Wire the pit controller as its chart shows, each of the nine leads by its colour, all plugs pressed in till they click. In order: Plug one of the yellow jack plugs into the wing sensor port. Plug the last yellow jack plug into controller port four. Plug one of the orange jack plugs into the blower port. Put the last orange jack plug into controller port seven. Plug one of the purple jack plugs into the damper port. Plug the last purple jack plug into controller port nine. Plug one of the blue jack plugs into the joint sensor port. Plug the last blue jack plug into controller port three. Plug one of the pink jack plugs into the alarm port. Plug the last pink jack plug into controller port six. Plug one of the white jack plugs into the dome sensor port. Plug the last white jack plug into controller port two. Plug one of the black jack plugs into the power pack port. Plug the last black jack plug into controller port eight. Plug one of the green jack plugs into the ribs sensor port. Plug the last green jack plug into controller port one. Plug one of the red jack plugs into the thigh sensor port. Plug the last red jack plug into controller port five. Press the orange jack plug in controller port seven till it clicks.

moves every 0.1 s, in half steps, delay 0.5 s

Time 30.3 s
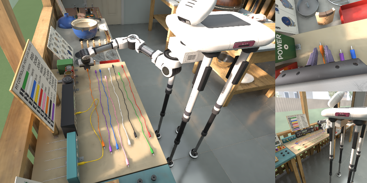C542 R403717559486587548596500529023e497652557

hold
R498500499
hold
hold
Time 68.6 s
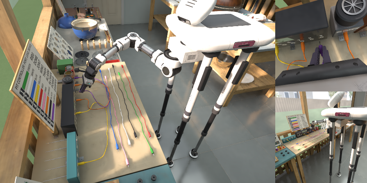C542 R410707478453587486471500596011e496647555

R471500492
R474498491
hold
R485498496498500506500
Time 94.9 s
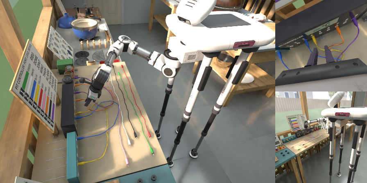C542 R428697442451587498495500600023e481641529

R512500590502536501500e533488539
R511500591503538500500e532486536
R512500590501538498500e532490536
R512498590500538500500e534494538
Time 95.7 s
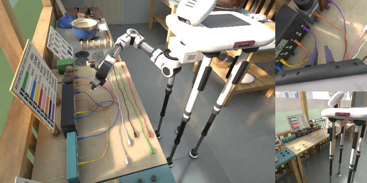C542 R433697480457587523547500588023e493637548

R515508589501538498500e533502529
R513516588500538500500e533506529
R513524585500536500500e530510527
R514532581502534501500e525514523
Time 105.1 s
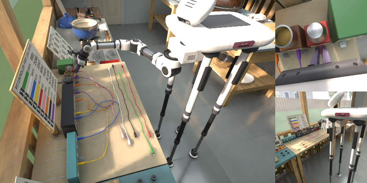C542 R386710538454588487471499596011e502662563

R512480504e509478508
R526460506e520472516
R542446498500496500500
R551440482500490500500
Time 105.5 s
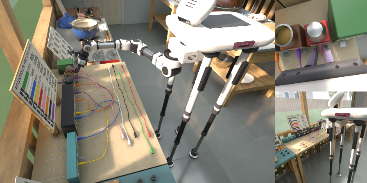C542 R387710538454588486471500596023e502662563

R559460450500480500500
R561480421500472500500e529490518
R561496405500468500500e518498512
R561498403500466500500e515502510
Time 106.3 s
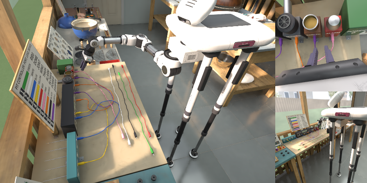C542 R402697527457588480456499590023e512655570

R561500403500466500500e491504495
R561500403497466500500e485502490
R561500403498466499500
R561498403498466499500
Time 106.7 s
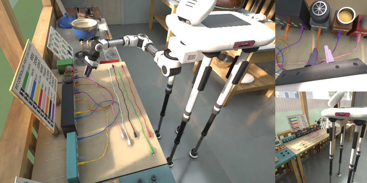C542 R414697509462588471439500579023e514656571

R562500404498466499500e469504478
R561500405500466500500e466502475
R561500405500466500500e465500474
R561500405497466500500e461504469
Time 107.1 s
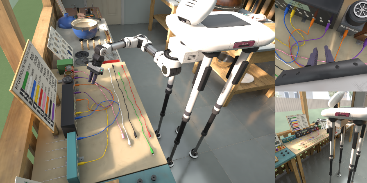C542 R428697487471587461419500559023e512656570

R561502405498466499500e456506462
R561500405498466499500e454502458
R561498405500468500500
R563498407500468500500
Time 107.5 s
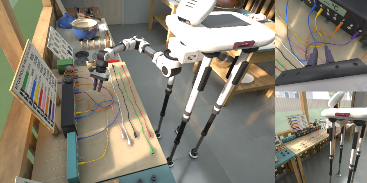C542 R441697467481588456408500538023e506657566

R563500407500466500500e448506437
R563500407497466500500e452502435
R560502407497466500500e453500428
R561506408498468499500e453504421
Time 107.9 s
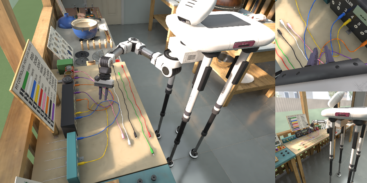C542 R454697447493587452401500515023e497658558

R560516410498468499500e456510415
R558526413500468500500e460516416
R553534422500472500500e467518420
R549540429498474499500
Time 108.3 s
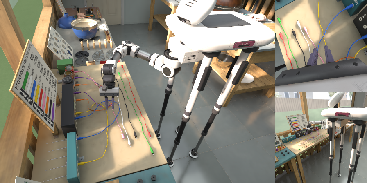C542 R467697427505587451400500490023e486658545

R537540445497480500500
R524530460499486502500
R512518482
R505506494
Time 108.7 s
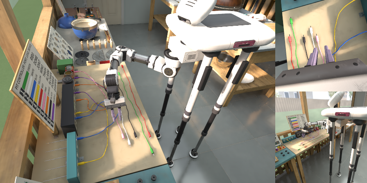C542 R479701408516587453405500468023e477659528

hold
hold
R500510500500506500496e500494503
R498520499500512500500
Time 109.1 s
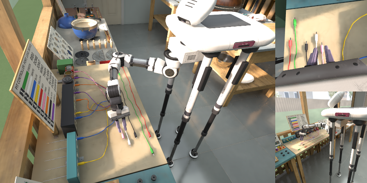C542 R487708398522587456411500455023e473664515

R498526499500518500500
R500528500500520500500
R500528500500516500500
R500528500500510500500
R501528498
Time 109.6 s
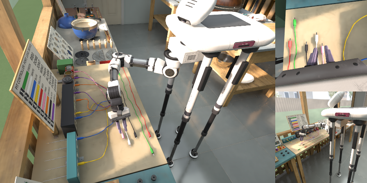C542 R487709398521587455410500457023e473664514

R500526500e500504500
R500516500e500500500
hold
hold
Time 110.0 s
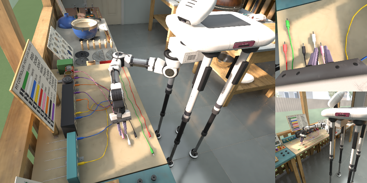C542 R486715398515587453405500468019e474665515

hold
R500500500500500500481
hold
hold
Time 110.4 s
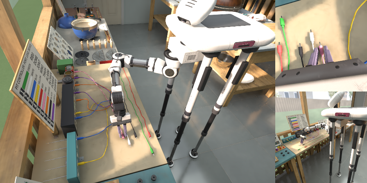C542 R486720397515587453405500470019e474666515

hold
R499496502
R495478503500504500500
R491456505500508500500
R485440509500510500500
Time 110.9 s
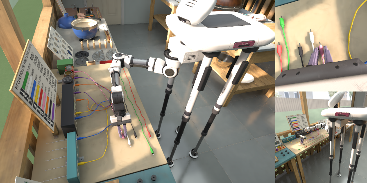C542 R486720397515587453405500470012e474667515

R480434512501512498500e504460514
R469438519501520498500
R460446524500528500500
R453462529500534500500
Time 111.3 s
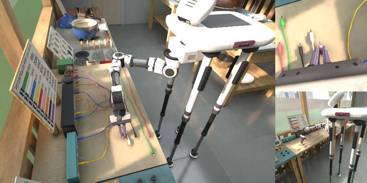C542 R486720398514587453404500470012e474666516

R448474532500536500500
R445480533500536500500e515472533
R444482534500538500500e516468531
R445486536500538500500
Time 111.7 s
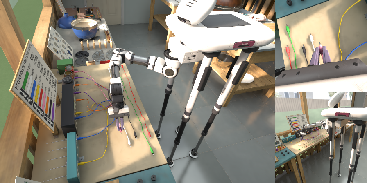C542 R483707400511587452402500478012e475658519

R445490536500538500500
R445492536502538501500
R444494537502538501500
R446496538500538500500e513478519
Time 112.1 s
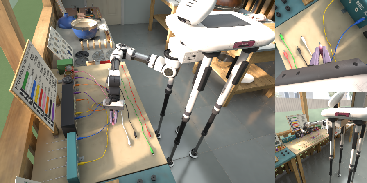C542 R471699407497587451400500506012e477653526

R447498537500538500500
R447500537500538500500
R447502537500538500500
R446502538500538500500
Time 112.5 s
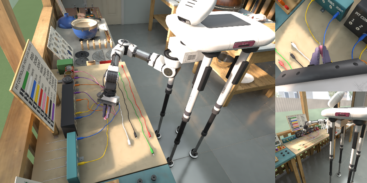C542 R460696414484587453406500533012e480648531

R446502538502538501500e504486501
R449506538502538501500e504484501
R451510535500536500500e503488500
R452514533500534500500
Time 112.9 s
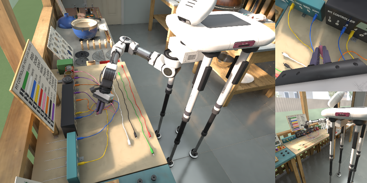C542 R449696422472587460418500558012e482645534

R455518533500532500500
R456522532500532500500
R459524531500530500500
R466520526500524500500e496500492
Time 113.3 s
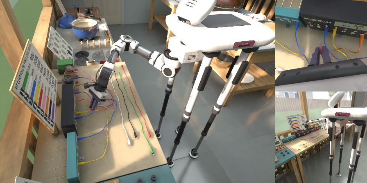C542 R437697430461587469437500578012e483643535

R476514520502518501500
R487508510502510501500
R496504502500504500500
hold
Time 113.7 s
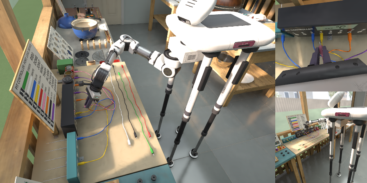C542 R429699436456587478455500589012e483643534

hold
R495502516
R488508534
R481514546
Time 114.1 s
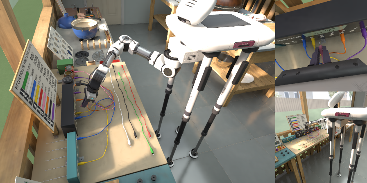C542 R422703441453587486470500596012e482643533

R479520545
R479524532e508512519
R479524519e501512506
R478516505e497506497
